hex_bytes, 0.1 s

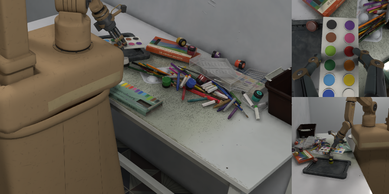R -39 779 1538, 51 84 16, 38 -6 -92, 70, tips 0 -47 122, 10 31 123, -10 43 123. Camera 876, 4 55 83, 100 -8 0

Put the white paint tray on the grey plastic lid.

7E16FD80784480978A7B3800800800800800800800800800
